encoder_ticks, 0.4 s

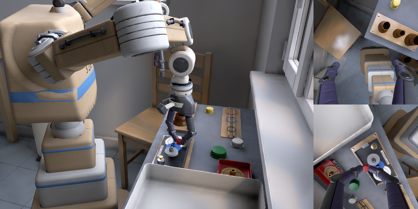R joints 125 46 -120 118 -74 15 37, 359 -318 857, 0 0 -100, -53 85 -1, 12, tips 0 -14 145, 0 14 146. L joints 129 12 -113 100 -70 32 -93, 386 135 923, 0 0 -100, 0 -100 0, 126, tips 0 75 146, 0 -74 147. Torso joints 390. Base. Camera 160 -1008 1311, 17 89 -43, 98 -19 0
3469,2567,682,3391,1204,2223,2470,12,0,-14,145,0,14,146,3516,2185,766,3185,1255,2409,986,126,0,75,146,0,-74,147,390,0,0,2048

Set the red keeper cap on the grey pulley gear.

3453,2560,694,3458,1221,2197,2418,0,0,-2,140,0,-4,138,3516,2185,767,3186,1255,2409,986,126,0,75,146,0,-74,147,390,0,0,2048
